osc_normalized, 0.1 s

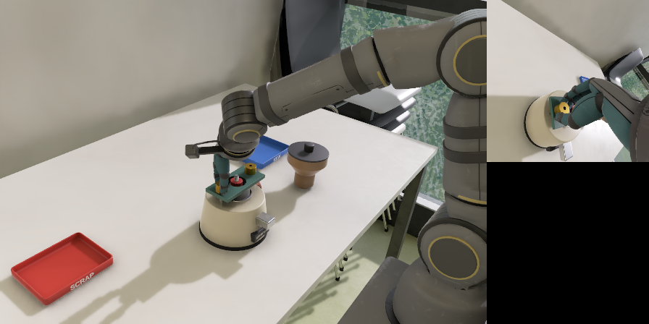R 469 36 871, 0 1 -100, 72 -70 0, 16, tips 13 25 104, 20 53 105, 5 52 105. Base. Camera 27 594 1334, 50 -71 -50, -79 -61 6

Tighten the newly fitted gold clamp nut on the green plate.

[0.000, 0.000, 0.000, 0.003, 0.002, -0.015, 0.98, 0.000, 0.000, 0.000, 0.000, 0.000, 0.000, 0.000, 0.000, 0.000, 0.000, 0.000, 0.000]
